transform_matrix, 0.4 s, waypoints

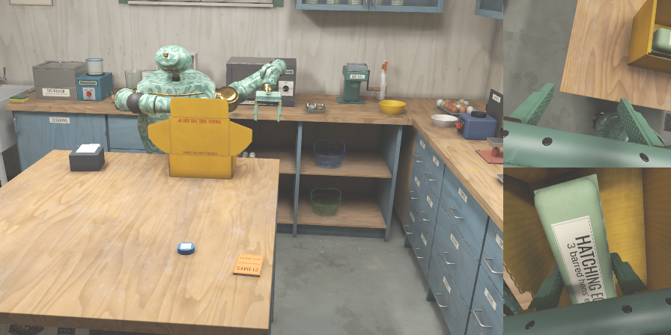R 500 125 59, -1 0 -100, 98 -17 -2, 63. L 363 406 184, 45 -9 -89, -20 -98 0, 90. Base. Camera 2524 119 764, -93 10 -35, 10 100 2
right matrix: 0.174 0.985 -0.015 0.500 0.985 -0.174 0.004 0.125 0.002 -0.015 -1.000 0.059; gripper: 0.063
left matrix: 0.870 -0.195 0.453 0.363 -0.173 -0.981 -0.091 0.406 0.462 0.001 -0.887 0.184; gripper: 0.090
base: 0.000 0.000 0.000

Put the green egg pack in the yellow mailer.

right matrix: 0.173 0.985 -0.012 0.499 0.985 -0.173 0.011 0.124 0.009 -0.014 -1.000 0.028; gripper: 0.073
left matrix: 0.870 -0.195 0.454 0.363 -0.173 -0.981 -0.091 0.405 0.463 0.001 -0.887 0.185
